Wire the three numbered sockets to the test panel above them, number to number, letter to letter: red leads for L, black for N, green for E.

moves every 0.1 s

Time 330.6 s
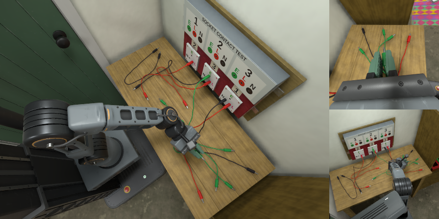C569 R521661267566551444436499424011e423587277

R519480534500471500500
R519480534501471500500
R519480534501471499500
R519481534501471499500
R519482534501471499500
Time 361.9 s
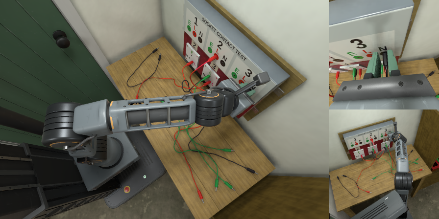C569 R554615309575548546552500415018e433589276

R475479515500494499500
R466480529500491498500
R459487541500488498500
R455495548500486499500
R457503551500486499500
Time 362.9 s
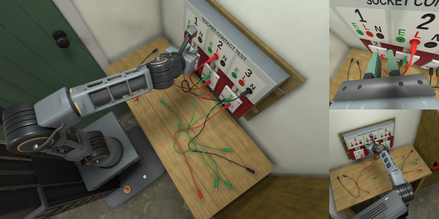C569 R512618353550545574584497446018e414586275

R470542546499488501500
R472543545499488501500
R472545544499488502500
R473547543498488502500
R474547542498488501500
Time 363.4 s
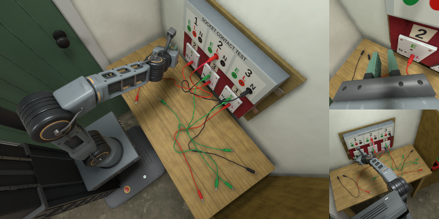C569 R496641377531547582594498466018e422587283

R475549542499489501500
R476550540499490502500
R478550538499490502500
R480548535499491501500
R484544530499493500500
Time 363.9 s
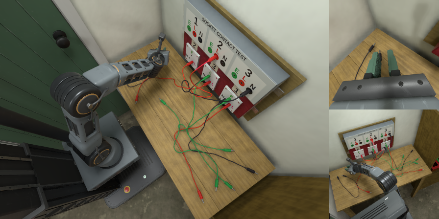C569 R482667398514550586599500484018e433594301

R491538520500496500500
R497529512500498500500
R499516505
hold
hold
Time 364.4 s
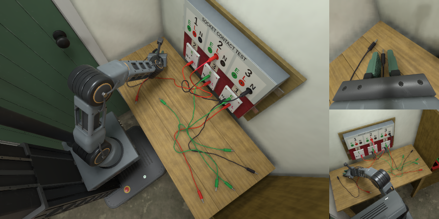C569 R479680404510550586599500488018e437599309

hold
R498507506500502500503
R495513511500505500500
R495518510500506500500
R497520505500506500500
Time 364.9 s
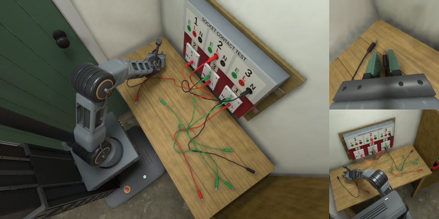C569 R478686408516550585598500482021e437602313

R499518501
R500512500
R501506500
R500503500
hold
hold
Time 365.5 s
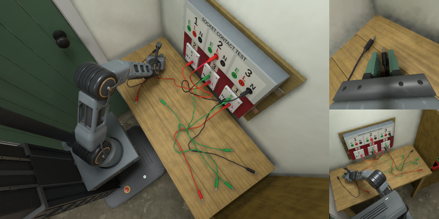C569 R478690408518550585598500480021e438604316

R500503500500500500479
hold
hold
hold
hold
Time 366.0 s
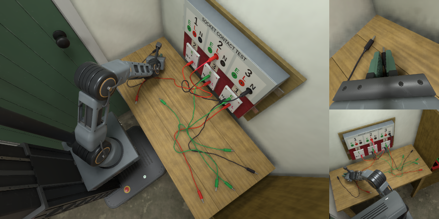C569 R477690408518549585598500480012e438604316

hold
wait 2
R501492500
R503480498499502501500
R508465490498506502500
R514460480496510503500
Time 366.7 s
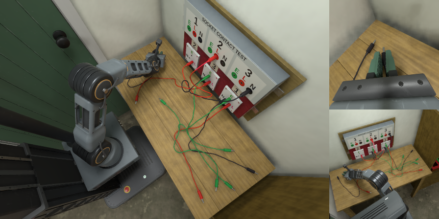C569 R479682406520551584597501476011e435600311

R521457470496516503500
R526458464495521503500
R528460458496524502500
R529464456498526500500
R523474464499522499500
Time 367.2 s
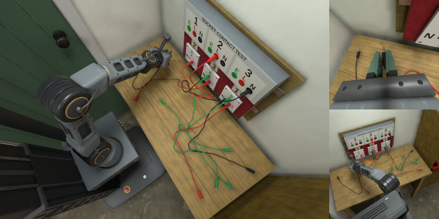C569 R493659386548557567580502441011e426590293

R517484474500517498500
R515487479502514496500
R514488479502513496500
R516493479502515497500
R519498480502515496500
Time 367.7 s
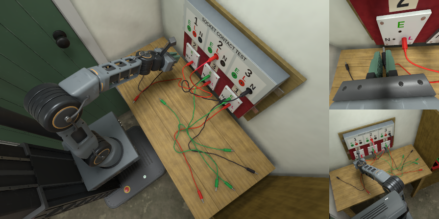C569 R502652374568553551560500420011e423588288

R517504488502510496500
R511509497502505498500
R505508502
hold
hold
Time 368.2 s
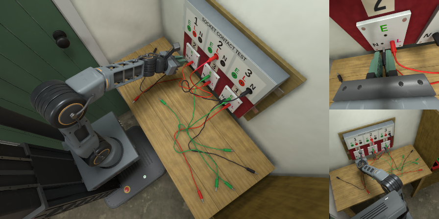C569 R508655371574549545552501415011e425589291

hold
R500500500
R502500501
R503500503
R504501504
R504500504
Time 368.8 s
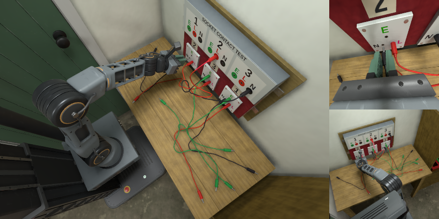C569 R509655372574549545552500415011e426589292

R505499503
R505499503
R505500503
R505500503
R505500503
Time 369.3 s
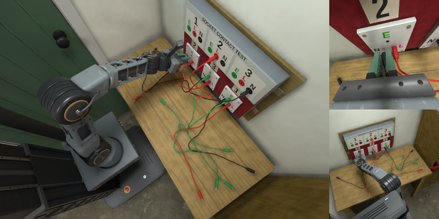C569 R511655374574549545552501415011e427590293

R506500503
R507500504
R507499505
R507499505501500499500
R509499506501500498500
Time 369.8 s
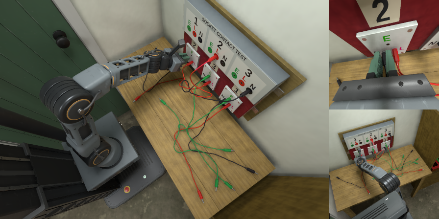C569 R513655375574550545552501414011e428591295

R510499506
R512498507
R513498508501500498500
R513498508
R515498509
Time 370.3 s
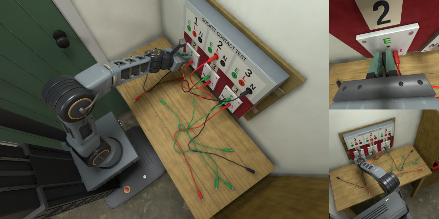C569 R514655375574550545552500415011e429591295

R502500502500500500500
hold
R502500501501500499500
hold
hold
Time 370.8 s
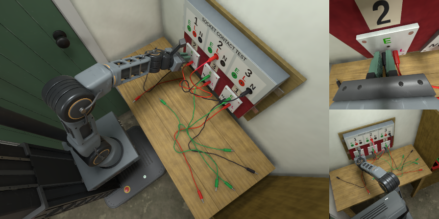C569 R514655375574549545552500415011e429591295

hold
R500500500500500500500
hold
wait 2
R500500500500500500510
R500500500500500500507
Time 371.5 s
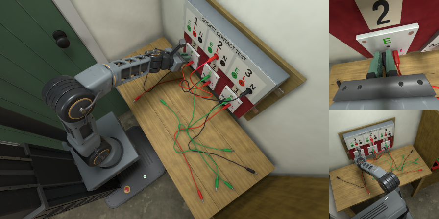C569 R514655375574549545552500415011e429591295

hold
hold
hold
hold
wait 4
R501500499
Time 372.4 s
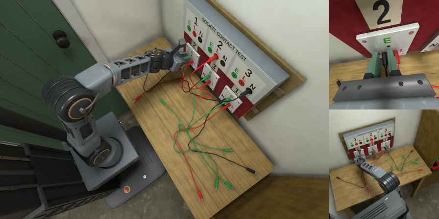C569 R514655375574549545552500415018e429591295

R501500499501500499500
hold
hold
hold
R493494496500503500500
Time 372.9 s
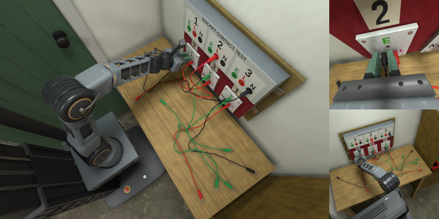C569 R513655375575548545552501414018e429591295

R485488492500507500500
R478489488501513500500
R475495486501520501500
R474499486502525501500
R474502487502528502500
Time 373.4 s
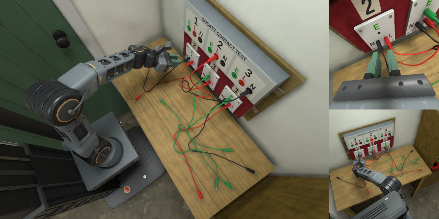C569 R501651368585548520520504402018e422589292

R475504488501529502500
R476505488501530501500
R477506489502529501500
R478508489502529502500
R479509489501529502500
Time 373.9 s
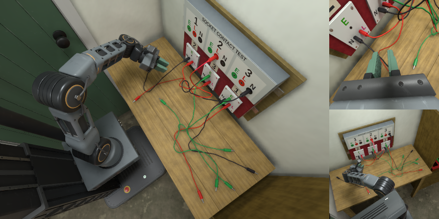C569 R488654361582552474466507406018e421591301

R479509489501529501500
R479509489501529501500
R479510490501530502500
R480511491501530502500
R480511490501529501500
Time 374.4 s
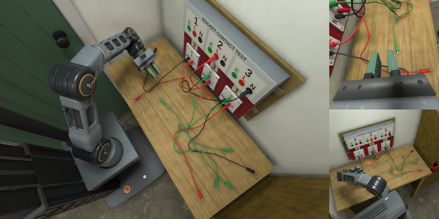C569 R477660355555555437422507438018e424597312

R479511490501529501500
R479510491501529502500
R480510492501529502500
R481510492500529502500
R481511492500528502500
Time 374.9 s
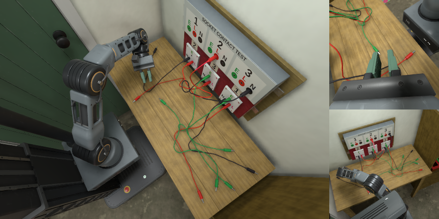C569 R466665350513557419401504488018e429602318

R481511493500529502500
R481510494500529502500
R482510495499529502500
R482510496498529502500
R484510497498528503500
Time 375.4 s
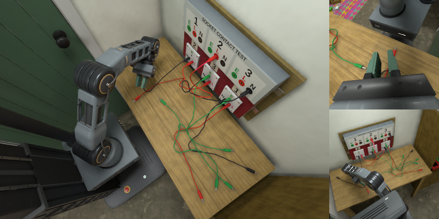C569 R455671347466555424409501541018e435605319

R485510498497525503500
R487512499497522503500
R490517498498516502500
R494519497499508501500
R497512498499503501500
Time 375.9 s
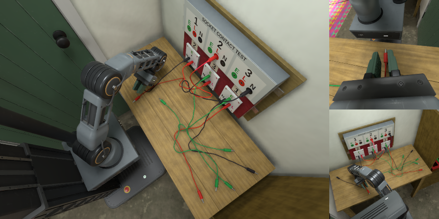C569 R450679345443550435425500566018e440607319

hold
R500500500
R500500500
R499501499501500500504
R497506494
R494512490500501500500
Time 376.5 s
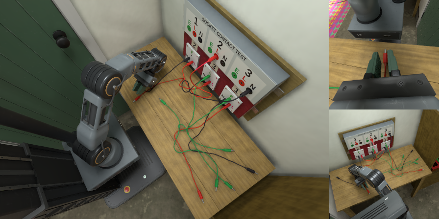C569 R449681344442550435425500566018e440607319

R495518492500502500500
R497521495500502500500
R499518498
R500511500
R500506500
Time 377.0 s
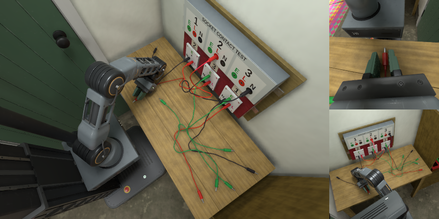C569 R448690342441550437427500568022e442609320

hold
hold
R500502500500500500478
hold
hold
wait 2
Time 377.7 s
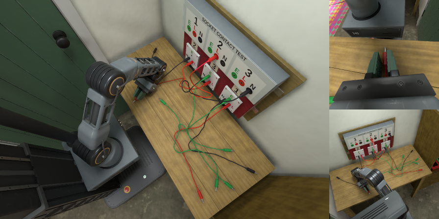C569 R448690342441550436427500568013e442610320

hold
hold
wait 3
R500490499501498499500
R503477498501495499500
R510468494499488497500
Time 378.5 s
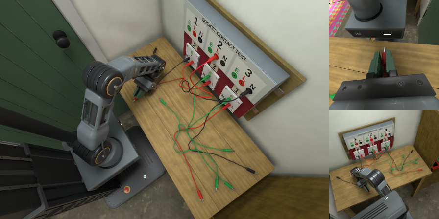C569 R448685341444551435424500565012e440607318

R517467491497480496500
R522466489497475495500
R526466488497472495500
R527466488496471494500
R528465488495471494500
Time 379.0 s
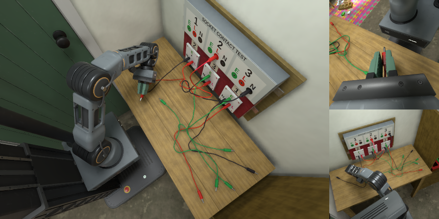C569 R461667336484551415404511525012e433600313

R529465489495471495500
R530465490494471495500
R530464490494471494500
R531464491494471495500
R532464491494471495500
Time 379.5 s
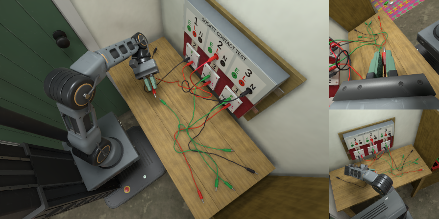C569 R477647331536541416407521470012e425593303

R532464491494471495500
R532463491493470495500
R532464491493471495500
R533465491493471495500
R533467491494471495500
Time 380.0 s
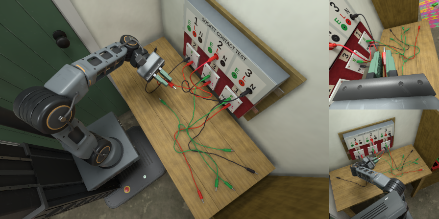C569 R495627326578526444438522424012e417587284

R533469491494471496500
R533469491494471496500
R533471491494470496500
R533475491493471497500
R532479490493472498500
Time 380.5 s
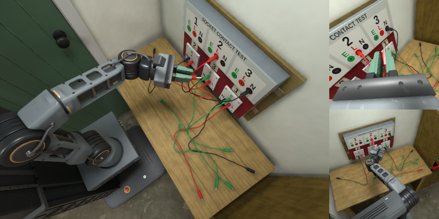C569 R513610322598516490488514402012e406586268

R531483490494473499500
R531489489495474501500
R531495489494475504500
R533504488493476508500
R533511487492478512500
